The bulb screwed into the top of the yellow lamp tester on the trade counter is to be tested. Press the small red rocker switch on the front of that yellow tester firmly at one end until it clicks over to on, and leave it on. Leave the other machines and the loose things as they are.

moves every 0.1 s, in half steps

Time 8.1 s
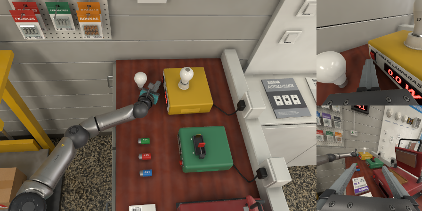C558 R503690241533507594594498467080e472745154 L520747441536535587593500462000e438726359

L463466434487500506540
L462462424483500507540
L461456423480500507540
L462454427478500509540
L463454434478500509540
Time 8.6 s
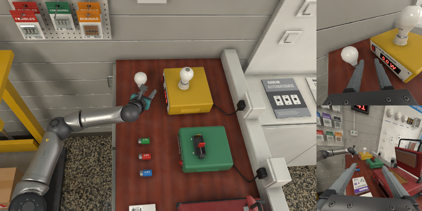C558 R503690241533507594594498467080e472745154 L510737422533550580592500462036e424719362

L467458441481500509540
L473466454481500509535
L481476469480500507500
L491488484486500505500
hold
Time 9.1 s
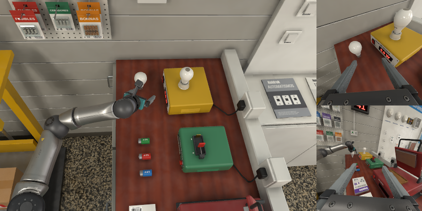C558 R503690241533507594594498467080e472745154 L504729411530564571592499462077e424716363

L499500499
hold
hold
hold
hold
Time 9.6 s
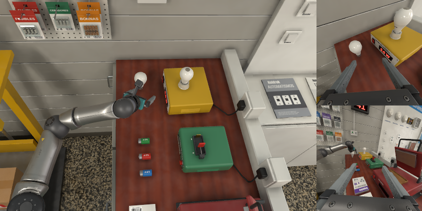C558 R503690241533507594594498467080e472745154 L503729411529565570592500462080e424716363

hold
hold
hold
hold
hold
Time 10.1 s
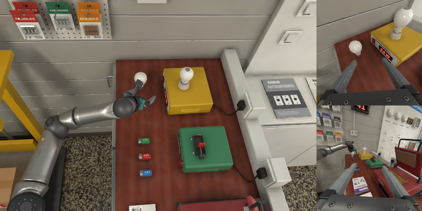C558 R503690241533507594594498467080e472745154 L503729411529565570592500462080e424716363

done
